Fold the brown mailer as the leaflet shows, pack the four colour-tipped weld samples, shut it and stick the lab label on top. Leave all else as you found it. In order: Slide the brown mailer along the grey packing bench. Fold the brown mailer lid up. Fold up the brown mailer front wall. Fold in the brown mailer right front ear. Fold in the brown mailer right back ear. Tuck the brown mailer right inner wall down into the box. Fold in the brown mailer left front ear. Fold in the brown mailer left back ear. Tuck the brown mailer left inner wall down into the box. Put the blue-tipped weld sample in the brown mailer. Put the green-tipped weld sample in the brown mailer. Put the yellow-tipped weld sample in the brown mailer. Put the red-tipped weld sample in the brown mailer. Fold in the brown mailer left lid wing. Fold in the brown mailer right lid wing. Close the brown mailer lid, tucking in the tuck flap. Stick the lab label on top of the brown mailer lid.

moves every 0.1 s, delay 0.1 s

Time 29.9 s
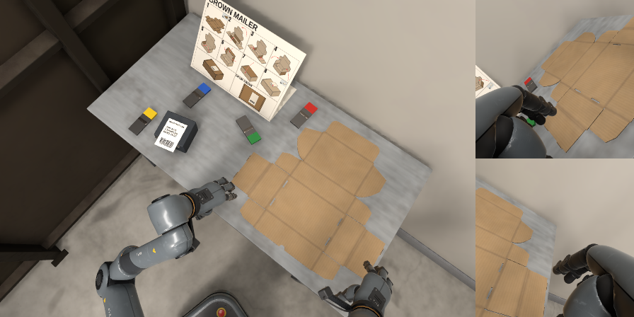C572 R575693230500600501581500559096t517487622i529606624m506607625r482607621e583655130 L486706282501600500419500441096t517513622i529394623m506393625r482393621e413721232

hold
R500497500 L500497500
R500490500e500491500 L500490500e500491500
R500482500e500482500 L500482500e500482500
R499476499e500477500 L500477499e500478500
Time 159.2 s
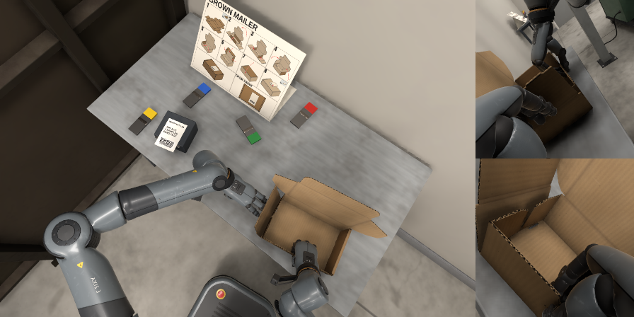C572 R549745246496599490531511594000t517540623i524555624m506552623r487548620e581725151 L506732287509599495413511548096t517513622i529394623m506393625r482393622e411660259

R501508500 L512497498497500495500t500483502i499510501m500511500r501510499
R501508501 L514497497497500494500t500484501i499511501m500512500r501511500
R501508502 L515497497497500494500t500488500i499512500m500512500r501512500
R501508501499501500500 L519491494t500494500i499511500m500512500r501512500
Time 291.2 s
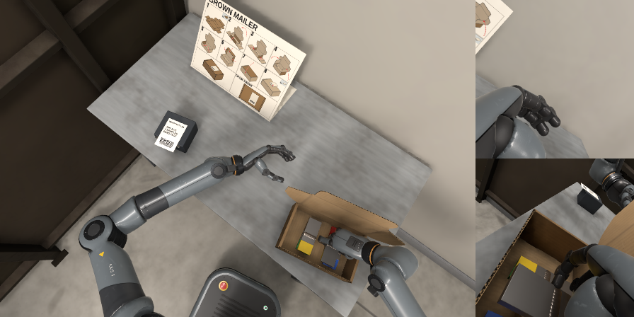C572 R579743253498600501420497560024t517519611i526574612m506545564r486543556e621687154 L539712311588517455454501411062t517493624i527414624m506413624r484414621e414691259

R499525499
R499518500
R500513499
R500510499
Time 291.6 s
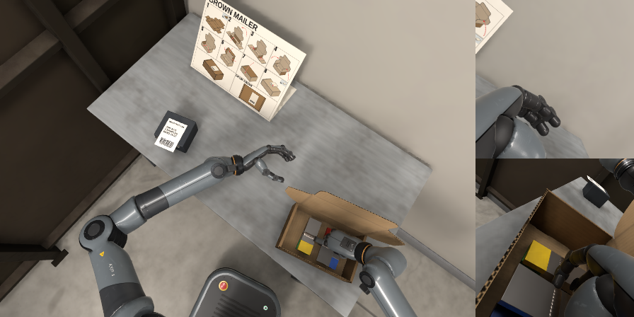C572 R579752253498600501420498560024t517519611i526574612m506545564r486543556e620691154 L539712311588517455454501411062t517493624i527414624m506413624r484414621e414691260

R500505500
hold
hold
hold
R501498499
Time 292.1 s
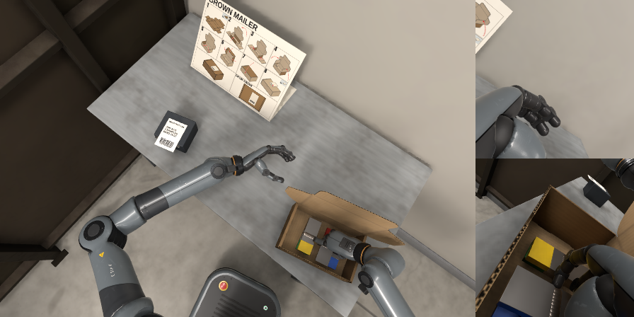C572 R579753253498600502420497560024t517519611i526574612m506545564r486543556e620692154 L539712311588517455454501411062t517493624i527414624m506413624r484414621e414691259

R503495498499500499500
R506495497499500498500
R507496497499500498500
R506500497498500498500
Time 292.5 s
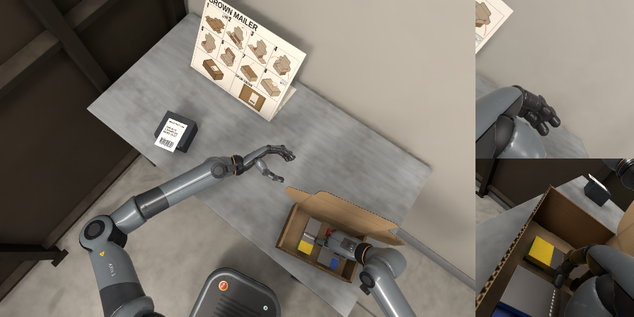C572 R581752252499600501420499560024t517519611i526574612m506545564r486543556e620690153 L539712311588517455454501411062t517493624i527414624m506413624r484414621e414691259

R504503498
hold
hold
hold
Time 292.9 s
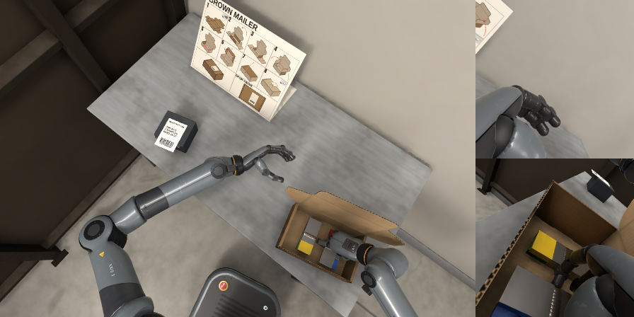C572 R583753252501600499420501560024t517519611i526574612m506545564r486543556e620690154 L539712311588517455454501411062t517493624i527414624m506413624r484414621e414691259

R500502500t501509498i499491497
Rt501503499i500497499
Rt500500501i500500501
Rt500499503i500501503
R499496500i500501504
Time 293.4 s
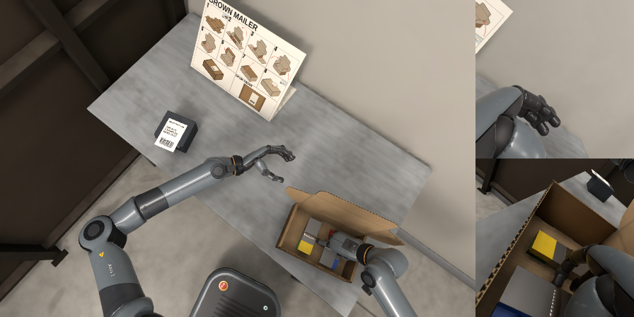C572 R583753252501600500420501560026t517518611i526575613m506545564r486543556e620690154 L538712311588517455454501411062t517493624i527414624m506413624r484414621e414691259

R499491500t500498505i500502504
R497481501t500496507i500505507m500500502r500499502
R495472502t500493506i500507506m500499505r500499505e505486502
R494465502t500493503i500507503m500498507r500497506
